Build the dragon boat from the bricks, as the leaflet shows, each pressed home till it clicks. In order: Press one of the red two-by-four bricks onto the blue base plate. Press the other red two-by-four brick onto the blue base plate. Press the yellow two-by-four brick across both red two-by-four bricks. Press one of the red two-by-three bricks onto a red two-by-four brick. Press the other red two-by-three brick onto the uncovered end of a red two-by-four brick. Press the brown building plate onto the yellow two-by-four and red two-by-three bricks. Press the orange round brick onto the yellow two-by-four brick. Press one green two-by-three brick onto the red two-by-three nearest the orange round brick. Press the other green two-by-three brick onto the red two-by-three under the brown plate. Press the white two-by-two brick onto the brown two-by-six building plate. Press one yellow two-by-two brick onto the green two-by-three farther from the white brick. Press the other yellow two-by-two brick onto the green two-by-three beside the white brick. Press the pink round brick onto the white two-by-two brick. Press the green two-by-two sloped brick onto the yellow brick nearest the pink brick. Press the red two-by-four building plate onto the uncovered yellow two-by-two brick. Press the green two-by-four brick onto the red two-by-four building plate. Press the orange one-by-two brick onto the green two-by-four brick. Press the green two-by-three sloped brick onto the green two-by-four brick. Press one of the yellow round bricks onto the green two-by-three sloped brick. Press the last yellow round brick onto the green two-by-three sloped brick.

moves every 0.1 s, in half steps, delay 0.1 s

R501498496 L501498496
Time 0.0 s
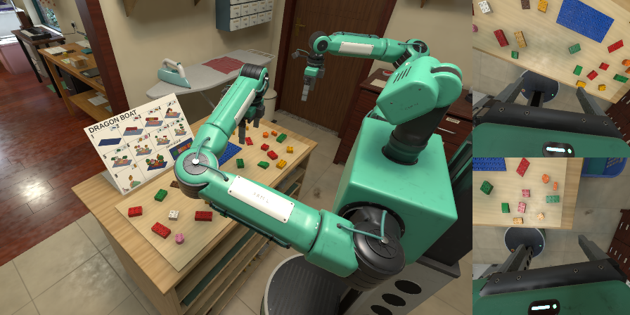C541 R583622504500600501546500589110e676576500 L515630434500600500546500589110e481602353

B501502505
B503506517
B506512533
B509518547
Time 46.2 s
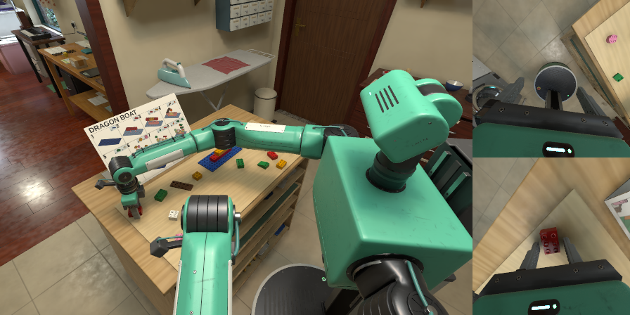C541 R411693394500600500475500597049e493632439 L492637308500600500498500600110e500604219

hold
hold
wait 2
R505476505500498500500e500484502
R512458513500494500500
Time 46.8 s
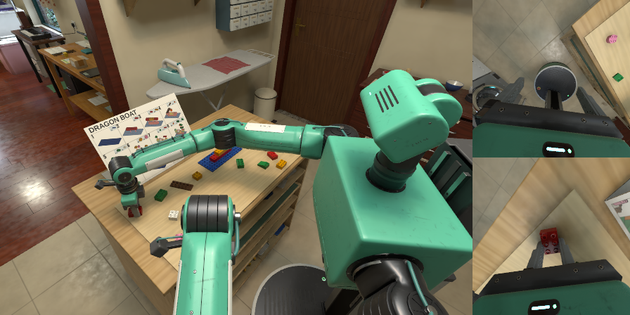C541 R411693394500600500475500597030e493632439 L492637308500600500498500600110e500604219

R533458537500488500500
R557470564500484500500
R568478579500484500500
R570486581500482500500e553496592
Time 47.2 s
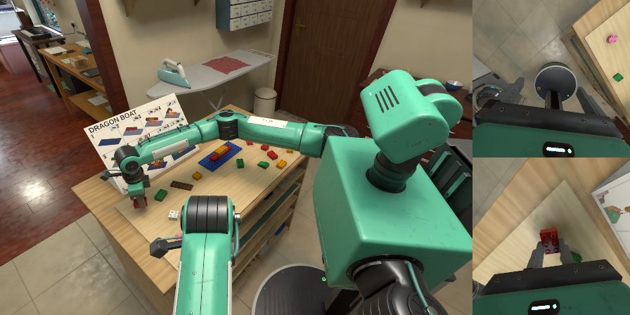C541 R418686402499600500467499594030e498628451 L492638308500600500498500600110e500604219

R570492579498482498500e555492584
R570492579498482498500
R570492579500482498500
R570492579500482498500
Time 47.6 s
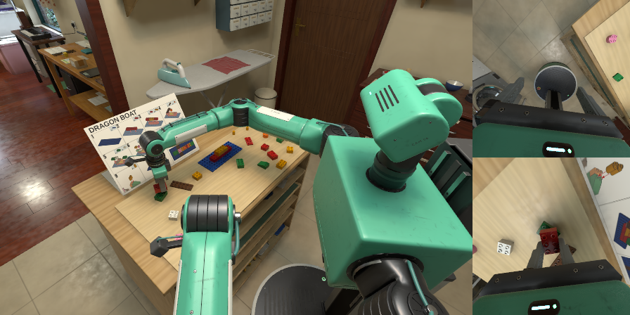C541 R433683419499600500454500589030e511626471 L492637308500600500498500600110e500604219

R570492579500482498500
R570490579500482500500
R568490579500482500500e576490558
R568490579500484498500e575486552
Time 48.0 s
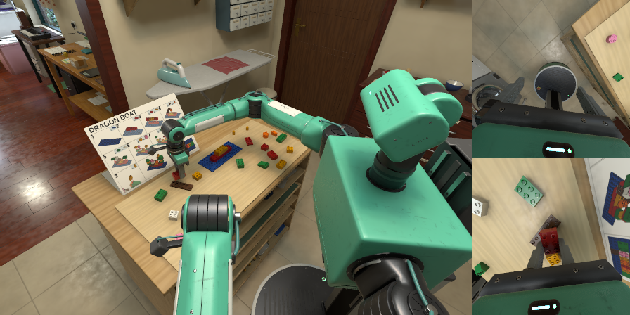C541 R448682437499600500442500582030e527626487 L492637308500600500498500600110e500604219

R568490577500484498500
R570492577500482498500
R568492577500482500500
R568492577500482500500
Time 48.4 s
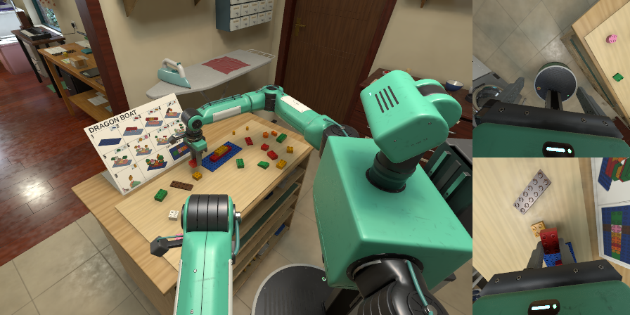C541 R463680454500600500432500573030e546624498 L492637308500600500498500600110e500604219

R562496569500484500500
R552504557500486500500
R532518535
R514528513500496498500
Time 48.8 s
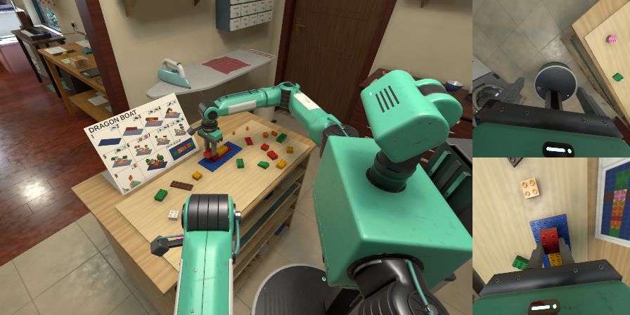C541 R477680470499600500423500564030e564623504 L492637308500600500498500600110e500604219

R505524503
R505516503502500500500
R505510503
R504506501
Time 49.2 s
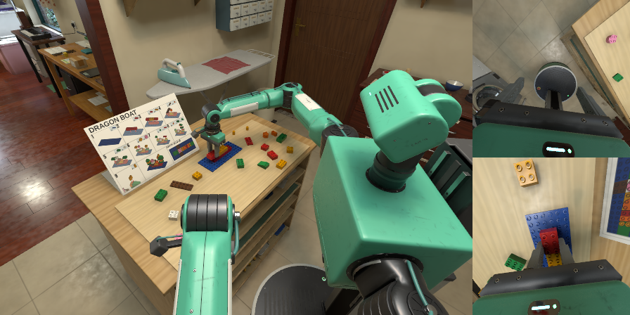C541 R479685472500600500422500563030e566624504 L492638308500600500498500600110e500604219

hold
hold
hold
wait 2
R502512498
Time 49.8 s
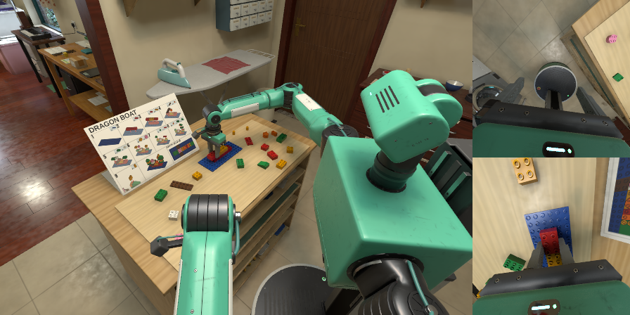C541 R479686472500600500422500563030e566624505 L492637308500600500498500600110e500604219

R502520498
R502518498e494498499
hold
hold
